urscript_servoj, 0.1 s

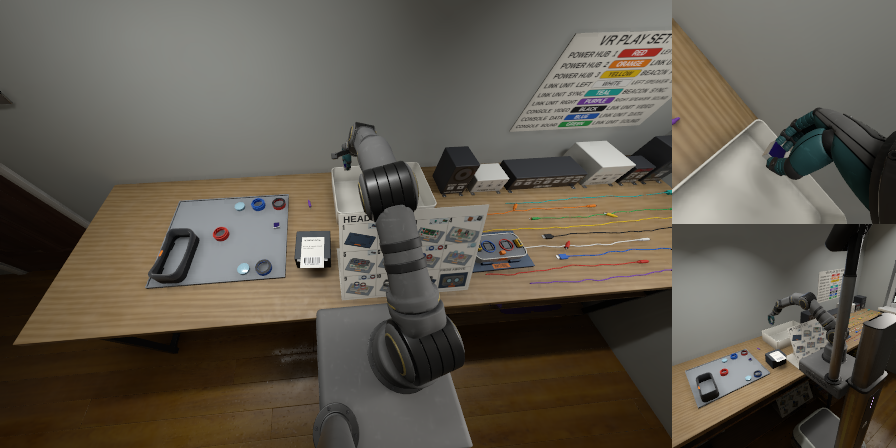R joints -14 48 -18 68 26 30 -18, 671 53 969, 0 0 -100, 99 10 0, 19, tips 13 23 104, 17 55 105, 3 55 105. Torso joints 579. Base. Head -5 55. Camera 12 153 1540, 57 -5 -82, -9 -100 0
servoj([-0.2457, 0.8294, -0.3109, 1.1954, 0.4539, 0.5255, -0.3157])
rq_move(194)
set_thumb([0.013, 0.023, 0.104])
set_index([0.017, 0.055, 0.105])
set_middle([0.003, 0.055, 0.105])
set_torso([0.579])
set_base([0.000, 0.000, 0.0000])
set_head([-0.0893, 0.9598])

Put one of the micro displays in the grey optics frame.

servoj([-0.0128, 0.9339, -0.2323, 0.9960, 0.4946, 0.6240, -0.4776])
rq_move(241)
set_thumb([0.013, 0.037, 0.100])
set_index([0.017, 0.045, 0.102])
set_middle([0.003, 0.050, 0.103])
